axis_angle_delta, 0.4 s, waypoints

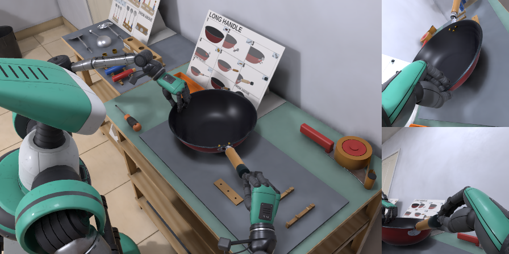R 566 -220 169, 13 94 -31, 48 21 85, 0, tips 16 43 124, 23 52 125, 6 54 125, -10 40 64, -21 39 58. L 528 242 83, 12 -14 -98, -61 77 -18, 0, tips 16 -39 124, 24 -52 126, 4 -53 124, -12 -55 121, -27 -55 109. Base. Camera 262 -768 952, 21 70 -68, 93 -36 -8

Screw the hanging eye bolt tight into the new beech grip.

right position: 0.0 0.1 -0.1; rotation: -0.79 0.56 0.23 0.1; thumb: 0.3 2.4 -1.2; index: -0.2 -1.1 -0.4; middle: -0.1 -1.4 -0.7; ring: 0.0 0.0 -0.4; little: 0.1 0.0 -0.3
left position: 0.0 0.0 -0.1; rotation: 0.21 0.95 0.22 0.2; thumb: 0.1 -2.7 -1.2; index: -0.4 1.6 -0.7; middle: 0.0 0.4 -0.2; ring: 0.0 0.3 -0.1; little: -0.1 0.2 -0.1
base: 0.0 0.0 0.0
